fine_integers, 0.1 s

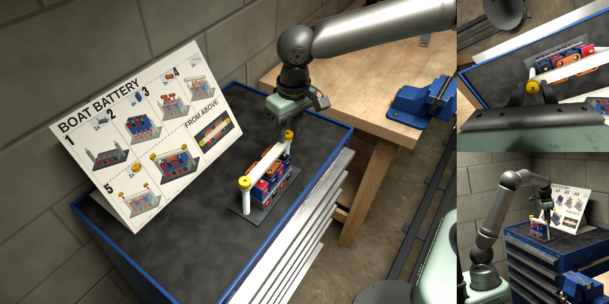R 525 115 1089, 0 0 -100, 28 96 0, 35. Camera 269 608 1603, 47 -51 -72, -78 -63 -7
52547,11490,108931,4405,31062,45,3484

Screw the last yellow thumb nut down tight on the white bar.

52542,11489,108930,4392,31065,44,0
